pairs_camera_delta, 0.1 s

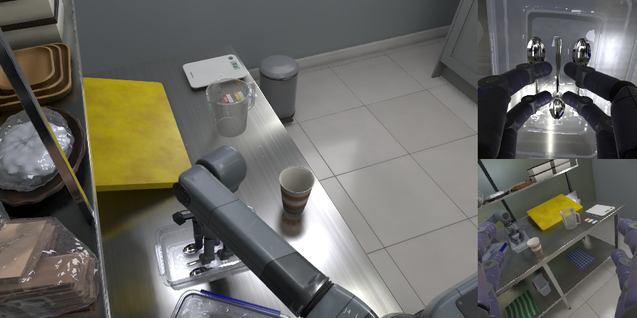R 706 -287 877, -97 0 25, 22 -48 85, 151, tips 22 -87 176, 22 87 176, -22 87 176, -22 -87 176. L -69 213 938, -14 73 67, -33 -67 66, 14, tips 22 17 176, 22 -16 176, -22 -16 176, -22 17 176. Camera 874, -3 -69 -72

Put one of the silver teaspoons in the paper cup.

R: position x=+0 y=+0 z=+0 | L: position x=+0 y=+7 z=+7 rotation rx=+0.2 ry=+0.0 rz=+0.1 grip=-1 thumb thumb_x=+0 thumb_y=+0 thumb_z=+0 index index_x=+0 index_y=+0 index_z=+0 middle middle_x=+0 middle_y=+0 middle_z=+0 ring ring_x=+0 ring_y=+1 ring_z=+0
